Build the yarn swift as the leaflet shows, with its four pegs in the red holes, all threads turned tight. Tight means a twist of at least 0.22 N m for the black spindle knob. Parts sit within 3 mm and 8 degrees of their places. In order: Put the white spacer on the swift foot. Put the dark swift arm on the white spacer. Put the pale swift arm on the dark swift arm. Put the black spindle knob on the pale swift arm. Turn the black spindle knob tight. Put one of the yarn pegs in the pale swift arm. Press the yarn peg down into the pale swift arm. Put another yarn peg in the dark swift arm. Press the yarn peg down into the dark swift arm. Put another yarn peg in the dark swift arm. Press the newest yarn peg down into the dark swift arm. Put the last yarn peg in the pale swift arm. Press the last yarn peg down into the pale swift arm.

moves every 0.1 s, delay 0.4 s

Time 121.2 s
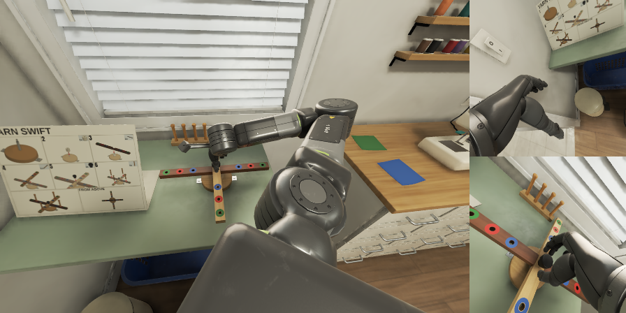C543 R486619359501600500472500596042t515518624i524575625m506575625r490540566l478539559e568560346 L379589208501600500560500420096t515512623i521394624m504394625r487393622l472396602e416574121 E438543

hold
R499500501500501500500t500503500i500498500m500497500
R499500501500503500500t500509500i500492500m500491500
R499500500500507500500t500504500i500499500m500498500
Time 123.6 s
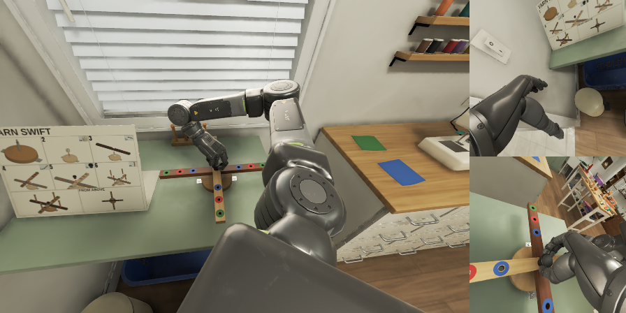C543 R486619360501600500585500447025t516528624i524567625m506568625r490541557l479541552e535555359 L379589207500600500560500420096t515512623i521394624m504394625r487393622l472396602e416574121 E438543

R498499498500558501500r500501499
R498499498500557501500t500524492m499487495
R498499499500558501500t500524492
R497499499501558501500e547506475
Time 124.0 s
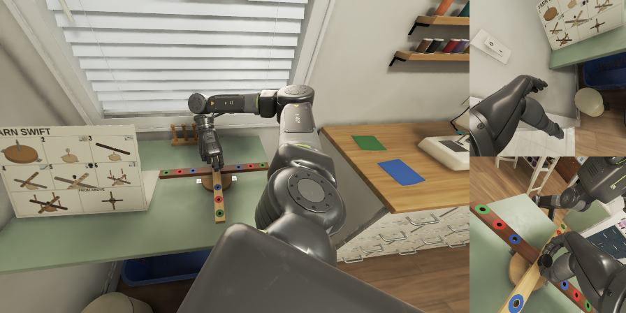C543 R486619360501600500523500403025t516528624i524567625m506568625r490542556l478542551e544557357 L379589207500600500560500420096t515512623i521394624m504394625r487393622l472396602e416574121 E438543

R497499499501559501500t500522493i498490497m500489496
R497499499501558501500e543506470
R497499500501555501500i498491497
R497499500501551501500t500521493
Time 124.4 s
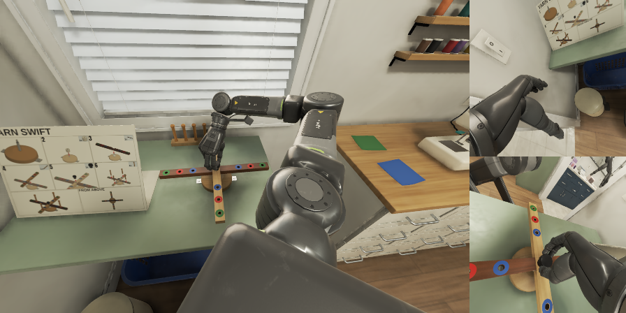C543 R487619360501600499448500415025t516527624i524566625m506568625r490543556l478542551e560558351 L379589207500600500560500420096t515512623i521394624m504394625r487393622l472396602e415574121 E438543

R497499500501536501500
R497499500501518501500t500523492m499489496
Rt501525491i499490497m499488495
Rt502527491
